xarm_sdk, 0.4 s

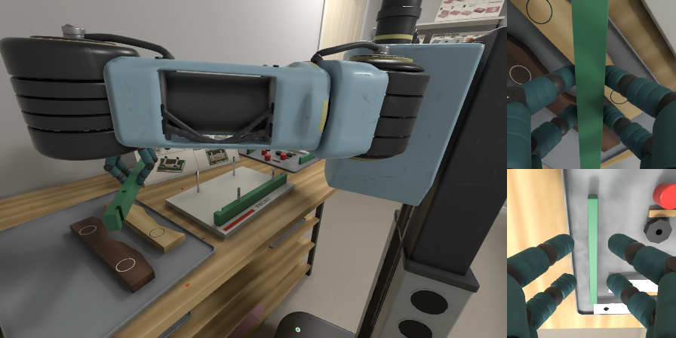R 268 -461 115, 0 0 -100, 96 -30 0, 25, tips 19 -21 131, 19 20 131, -19 21 131, -19 -21 131. L 531 199 139, 1 1 -100, -79 -61 -1, 13, tips 19 14 130, 19 -15 131, -19 -15 131, -19 14 130. Base. Camera 76 521 376, 38 -84 -39, -90 -43 4
right.set_servo_cartesian([268.2, -460.6, 115.1, 180.0, 0.0, 72.8])
right.set_gripper_position(189)
right.move_thumb(18.6, -20.6, 130.9)
right.move_index(18.6, 20.4, 130.9)
right.move_middle(-18.6, 20.8, 130.9)
right.move_ring(-18.6, -20.8, 130.9)
left.set_servo_cartesian([531.2, 198.6, 138.8, -179.4, 0.0, -52.5])
left.set_gripper_position(97)
left.move_thumb(18.9, 13.7, 129.6)
left.move_index(18.6, -15.2, 130.8)
left.move_middle(-18.6, -15.0, 130.8)
left.move_ring(-18.6, 14.0, 130.2)
base.move(0.0, 0.0, 0.0)

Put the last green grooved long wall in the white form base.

right.set_servo_cartesian([268.1, -461.1, 114.9, 180.0, 0.0, 72.8])
right.set_gripper_position(191)
right.move_thumb(18.6, -21.2, 130.7)
right.move_index(18.6, 20.8, 131.0)
right.move_middle(-18.6, 20.7, 131.0)
right.move_ring(-18.6, -20.7, 131.0)
left.set_servo_cartesian([507.4, 76.4, 136.6, -179.7, -0.2, -75.5])
left.set_gripper_position(3)
left.move_thumb(18.8, -15.0, 111.8)
left.move_index(18.6, 29.3, 96.0)
left.move_middle(-18.6, 29.4, 96.0)
left.move_ring(-18.6, -28.8, 96.1)
base.move(0.0, 0.1, 0.0)
